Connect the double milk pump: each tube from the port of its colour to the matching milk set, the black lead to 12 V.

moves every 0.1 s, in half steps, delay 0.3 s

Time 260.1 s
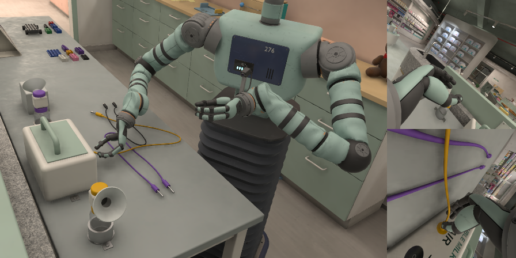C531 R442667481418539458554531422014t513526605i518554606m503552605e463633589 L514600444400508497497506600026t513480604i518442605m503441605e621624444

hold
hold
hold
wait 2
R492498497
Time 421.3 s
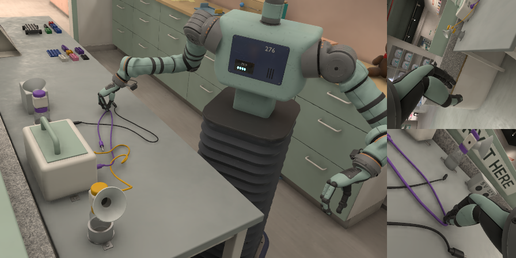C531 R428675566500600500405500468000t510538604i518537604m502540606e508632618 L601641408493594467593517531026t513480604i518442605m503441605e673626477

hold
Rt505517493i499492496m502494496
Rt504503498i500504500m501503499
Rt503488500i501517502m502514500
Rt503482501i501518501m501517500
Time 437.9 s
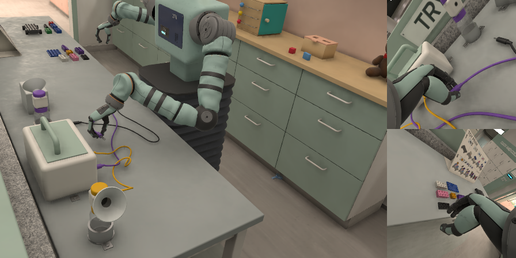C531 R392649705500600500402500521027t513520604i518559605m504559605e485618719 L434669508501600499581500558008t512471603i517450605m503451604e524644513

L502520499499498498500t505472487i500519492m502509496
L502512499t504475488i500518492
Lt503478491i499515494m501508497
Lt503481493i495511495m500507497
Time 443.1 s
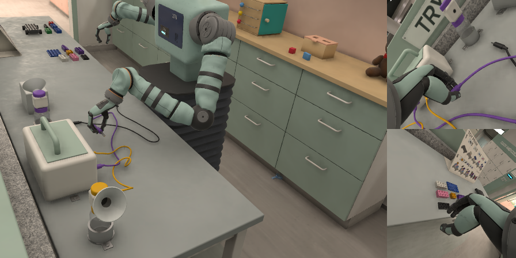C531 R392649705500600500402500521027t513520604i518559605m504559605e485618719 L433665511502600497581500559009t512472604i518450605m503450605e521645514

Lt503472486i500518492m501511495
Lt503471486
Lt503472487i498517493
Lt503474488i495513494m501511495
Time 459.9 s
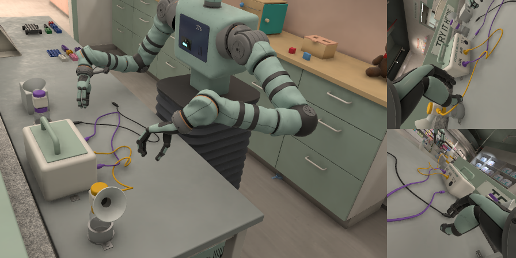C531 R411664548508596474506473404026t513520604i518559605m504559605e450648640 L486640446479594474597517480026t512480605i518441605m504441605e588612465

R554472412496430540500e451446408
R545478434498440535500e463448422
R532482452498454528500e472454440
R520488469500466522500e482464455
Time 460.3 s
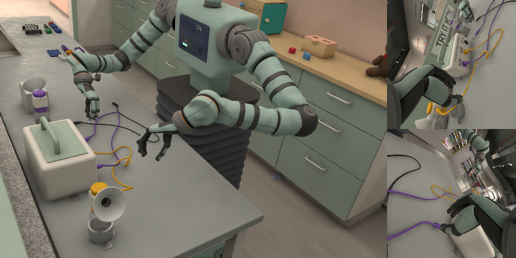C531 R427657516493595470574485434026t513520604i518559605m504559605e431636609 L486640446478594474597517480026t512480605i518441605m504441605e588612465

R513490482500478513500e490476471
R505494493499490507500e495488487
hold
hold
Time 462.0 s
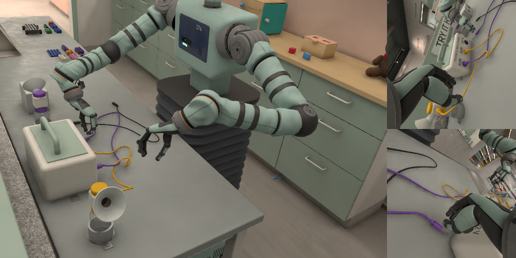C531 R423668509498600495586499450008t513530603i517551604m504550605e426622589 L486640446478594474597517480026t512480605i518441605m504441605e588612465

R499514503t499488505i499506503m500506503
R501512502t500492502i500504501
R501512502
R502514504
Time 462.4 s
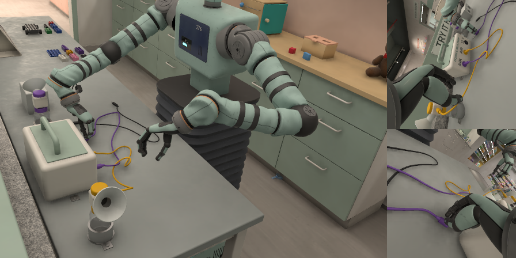C531 R422672509500600499586499448000t513535602i517547604m504548604e427622587 L486640446478594474597517480026t512480605i518441605m504441605e588612466

R502516504t500498500
R501512502
hold
Rt500500501
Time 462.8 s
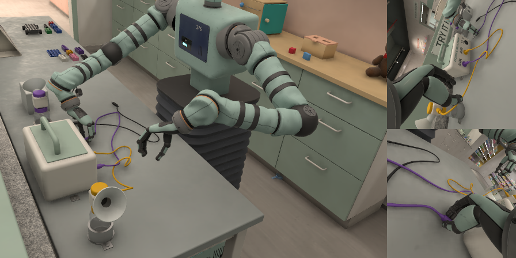C531 R422675509500600499586499448012t513527604i518551605m503552606e428622586 L486640446478594474597517480026t512480605i518441605m504441605e588612466

Rt500505499i500498499m500498499 L498498501
Rt501513496i499493498m500496498
Rt501519493i499489496m500493497
Rt501517494i499491497m500495498
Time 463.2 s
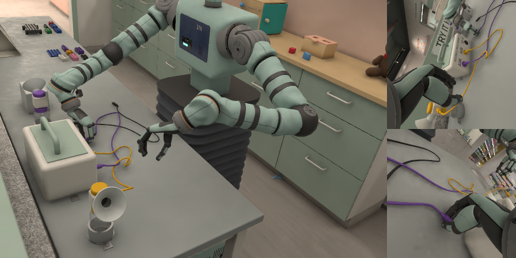C531 R422675509500600498586500448013t513526604i518551605m504552605e429622586 L486640446478594474597517480026t512480605i518441605m504441605e588612465

hold
Rt501514495i500492497
Rt500513496i500493498
R502504504t500511496i500494498m500497499
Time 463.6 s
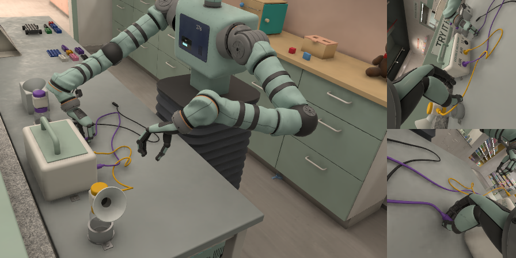C531 R422675509499600499586500448009t513528604i517550604m503550605e429622586 L486640446478594474597517480026t512480605i518441605m504441605e588612465

Rt502522491i500488495m501493497
Rt504535480i499478489m501488494
Rt506539475i499475486m501486493
Rt506539475i498475486m500485493
hold
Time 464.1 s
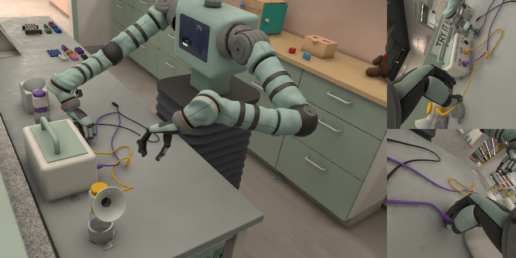C531 R422675509499600499586500448009t513528604i517549604m503550605e429622586 L486640446478594474597517480026t512480605i518441605m504441605e588612465

R502502504t505536478i499476487m500486493
R502494504t504532482i499479490m502489495
R505484506t503528486i499483492m502491496
R507476510500502500500t503524489i500485493m501492496
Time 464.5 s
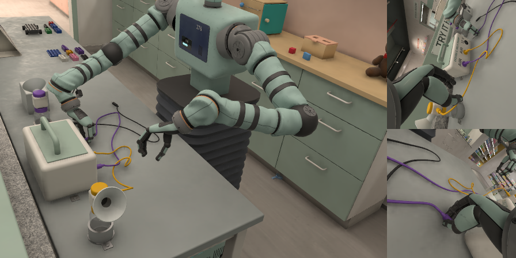C531 R422676509500600499586500448007t513529603i518549604m502549605e429622586 L486640446478594474597517480026t512480605i518441605m504441605e588612465

R509474513501504502500t502521491i500486494m501492496
R508476516505506504500t501519492i499488495m501493497
R508480516505510504500t501518493
R508482516505510504500m500494497
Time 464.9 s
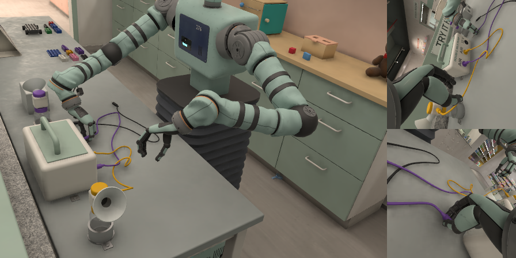C531 R423673510500600499585500448008t513529603i517549605m503550605e427623588 L486640445478594474597517480026t512480605i518441605m504441605e588612465

R509484518507510505500t502522492i500486495m500493497
R507484519507512505500t502524489i500485493m500492496
R507484519505512506500t503527488i500483493m501491496
R506484517505510504500t502525489i500484493
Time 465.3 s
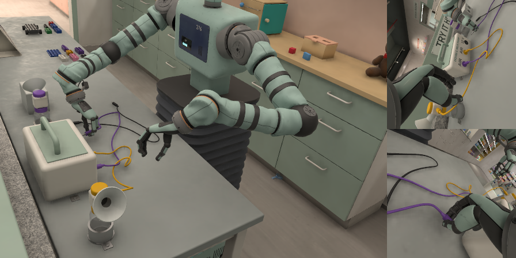C531 R425669514495600503581505442008t513529604i516549604m503550605e425623594 L486640446478594474597517480026t512480605i518441605m504441605e588612465

R508484516506510504500t502524489m501492496
R506488512t502523490i502485494m500493497
R504494507501502502500t501521491
Ri502486494
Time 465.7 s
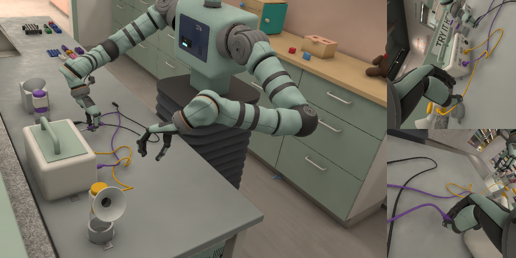C531 R426666517492599507576511436008t513529604i514550605m504549605e423623598 L486640446478594474597517480026t512480605i518441605m504441605e588612465

Rt501520492m500494498
Rt501519492i502487495
hold
Rt500518493i501488495
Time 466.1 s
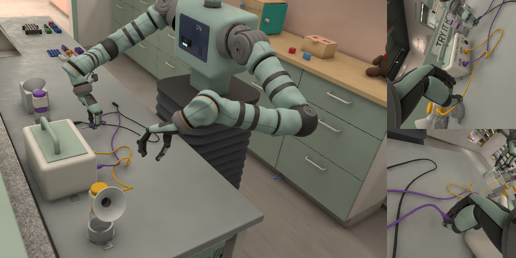C531 R427665518490599509574513434008t513529604i516550605m504549605e422623599 L486640446478594474597517480026t512480605i518441605m504441605e588612465

Rt500517493i499490496
Rt501516494m500494497
Ri499491497
Rt502517494i500490496
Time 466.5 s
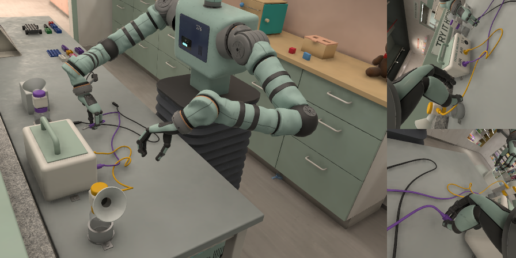C531 R427665518490599510574513434008t512529604i518549605m503550606e422623599 L486640446478594474597517480026t512480605i518441605m504441605e588612465

Rt502519492i500488495m501493497
Rt502521492i499487495m501492497
R500494504t503523490i499486494m501491496
Rt503525489i499485494m500490496
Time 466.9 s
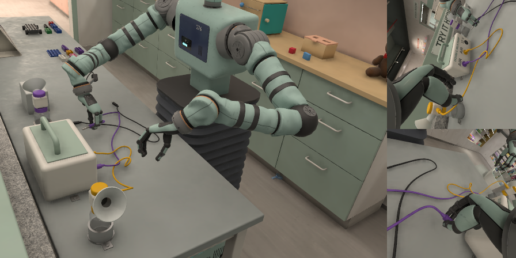C531 R427665518491599510574513434009t512529604i518550605m503550605e422623599 L486640446478594474597517480026t512480605i518441605m504441605e588612465

hold
Rt503524490
Rt503522491i498487495m500491496
R500494504t503519493i498490496m500492497
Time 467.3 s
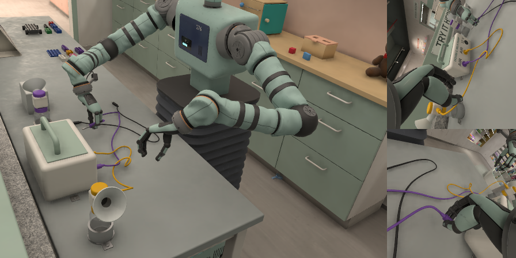C531 R427665518490599509574513434008t512529604i519549605m504550605e422623599 L486640446478594474597517480026t512480605i518441605m504441605e588612465

R496482511503504501500t502516494i498491496m500494497
R489466519504508503500t502514495i499492497
R482446527505510504500t502512496i500493497m500495498
R475430535505514506500t502513496i500492497
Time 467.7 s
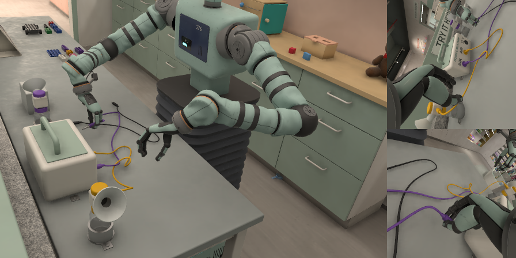C531 R427664518490599510574513434008t512529604i518549605m503550605e422622599 L486640446478594474597517480026t512480605i518441605m504441605e588612465

R470426542506516508500t502517494i499490496m501494498
R461430547509518509500t502520492i499488495m501493497
R444454549511522508500
R431480544509522509500t502520492m500492497
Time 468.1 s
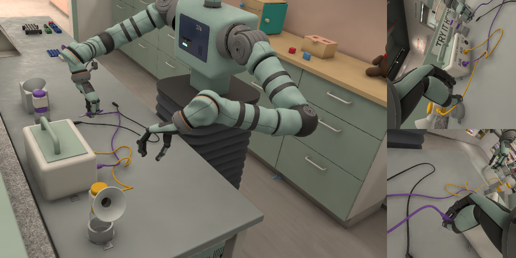C531 R422652525487598515566519428009t513528604i518549605m503550605e414614606 L486640446478594474597517480026t512480605i518441605m504441605e588612465

R430498522506516508500t502521492i499487495
R440506497505508504500
R456508484
R469506482t502519493i500488496m500493497
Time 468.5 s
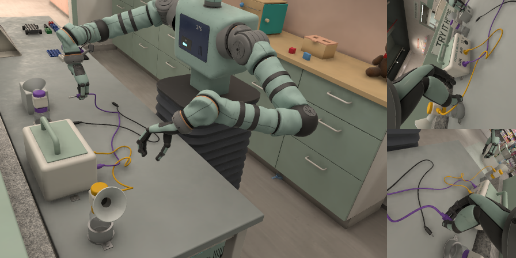C531 R411644534484596522554527421008t513529604i518549605m504550605e411607612 L486640446478594474597517480026t512480605i518441605m504441605e588612466

R486502489t501516494i500490496m500494497e505506479
R497498499t501514495i500491497
Rt501512496i500492497m501496498
Rt501511497i501493498
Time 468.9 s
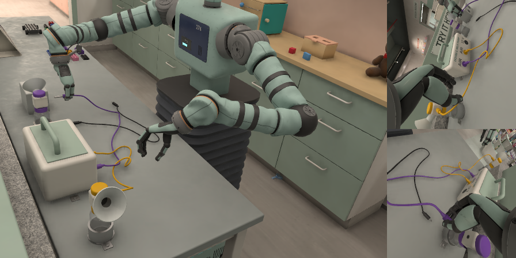C531 R400646531484595525551530420008t513529604i517550605m503550606e411606607 L486640445478594474597517480026t512480605i518441605m504441605e588612465

hold
R501498502t501512496
hold
Rt500510497i499494498
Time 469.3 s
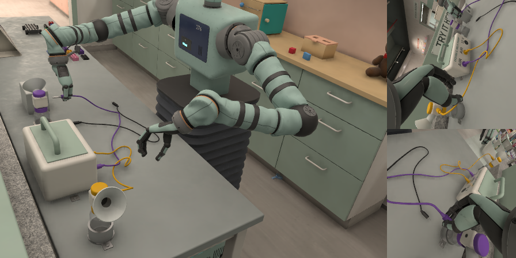C531 R400646531483595525551530419009t513528604i517550605m503550605e411607607 L486640446478594474597517480026t512480605i518441605m504441605e588612465

Ri499495498
Ri499494498
hold
R497498499502498499500t501511496
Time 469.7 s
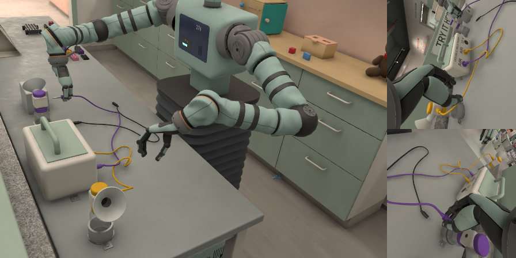C531 R400646531483595525551530420009t513528604i518550605m504550605e411607607 L486640446478594474597517480026t512480605i518441605m504441605e588612465

R493496495503498496500t501512496i500493497
R492496493503496496500
R492496493501494497500t501514495i499491497m500495498
R490496494501496497500t501518493i499489496m500494497
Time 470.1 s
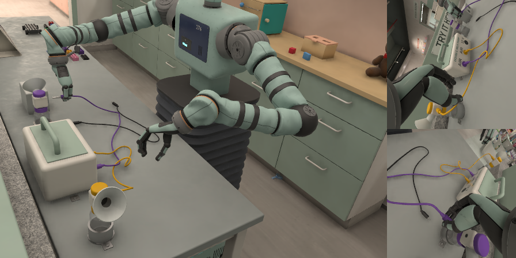C531 R399646531483595525552530420009t513528604i518550605m504550605e411606606 L486640446478594474597517480026t512480605i518441605m504441605e588612465

R491498496502498499500t502520492i499488495m500493497
R491498496
R491496496
R491496496
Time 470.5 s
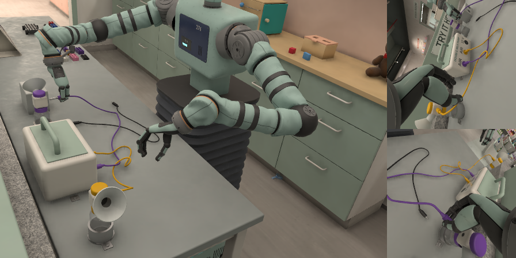C531 R397646528485595527555530422009t513529604i518550605m503550605e412605601 L486640446478594474597517480026t512480605i518441605m504441605e588612465

R492498497
hold
Rt501518493
hold
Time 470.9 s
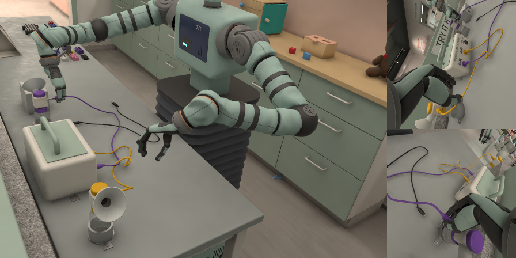C531 R395646527485595527555531422008t513529604i518550605m503550605e412604599 L486640446478594474597517480026t512480605i518441605m504441605e588612465

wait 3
Rt501517494i499489496
hold
hold
Rt503529485i500481491m501489495
Rt507543470i499471482m501483491
R498496501501498497500t509546464i500467479m501481490
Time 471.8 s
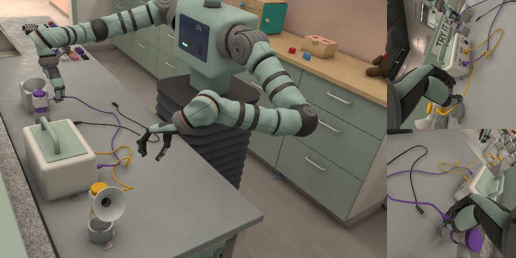C531 R394646527485595527555531422009t513529604i517550605m503550605e412604599 L486640446478594474597517480026t512480605i518441605m504441605e588612465

R492496497501494497500i501467478m501481489
R488498495501492497500
R487498496502492499500
R489498496500496500500
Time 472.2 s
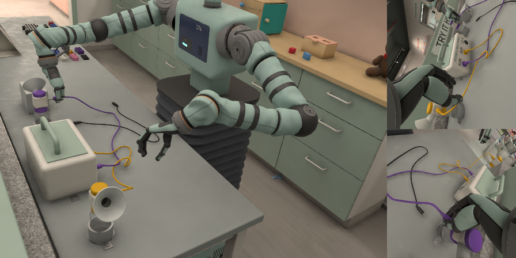C531 R394646526486595527556530423007t513530604i517549605m504549605e412604598 L486640446478594474597517480026t512480605i518441605m504441605e588612465

hold
R494498501
hold
hold
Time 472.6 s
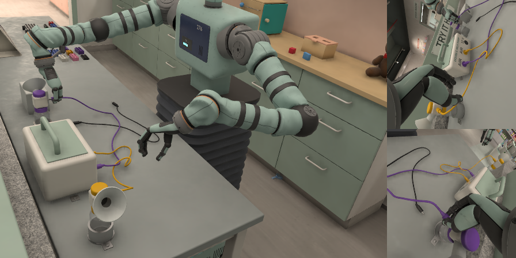C531 R392646525486595527560530426006t515530604i518550605m502549605e413602594 L486640446478594474597517480026t512480605i518441605m504441605e588612465

hold
hold
Rt505544465m502482490
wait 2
R499498503t500527487i499481492m501490496
R500498504499500503500t501500500i500499500m499500500
R503498505494498510500t500499500i500501500m499501500
R504498507487494518500t501499500i501501500m499501500
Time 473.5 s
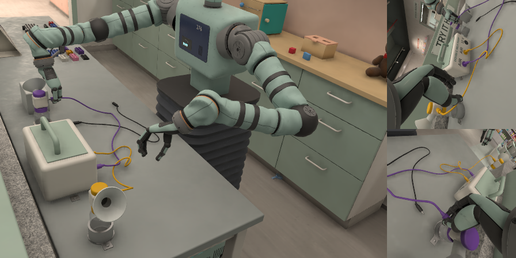C531 R392646525486595527560530426006t515530604i518550605m503549605e413602594 L486640446478594474597517480026t512480605i518441605m504441605e588612465

R507498510480492523500t500499499i500502499m500502499
R511498512480492526500t500499499i500502499m500502499
R511498512479492529500t499495500i500505500m501504500
R510498511479490529500m501503500
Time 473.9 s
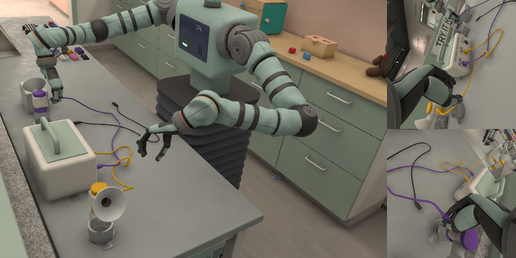C531 R392646525475595520560531426012t515527604i517552605m502551606e412606601 L486640445478594474597517480026t512480605i518441605m504441605e588612465

R509500509478490527500t498497501
R507500510478490527500i500499500
R507500510479490529500
R507500510479490529500t499501500
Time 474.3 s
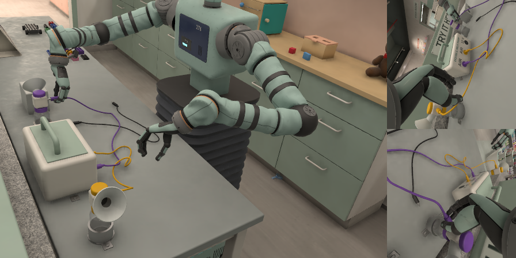C531 R394646527457590505558532425018t515524604i517556605m503554605e412611610 L486640446478594474597517480026t512480605i518441605m504441605e588612466

R509502509479490529500
R508502512479492529500
R507500510479492529500e528540537
R507502510479490529500
